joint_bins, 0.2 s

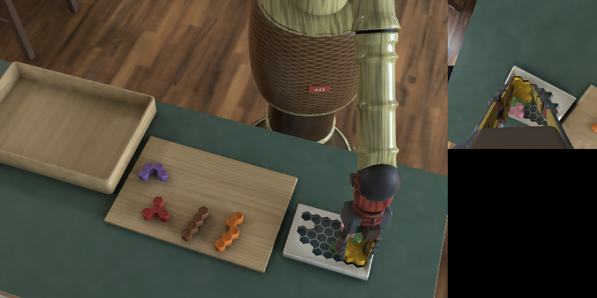R joints 0 52 6 76 0 46 -8, 747 -2 61, -1 -1 -100, 15 -99 0, 46. Torso joints 249. Camera 1428 -314 1350, -61 2 -80, 5 100 -1

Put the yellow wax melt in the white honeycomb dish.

128 130 129 127 128 127 128 74 128
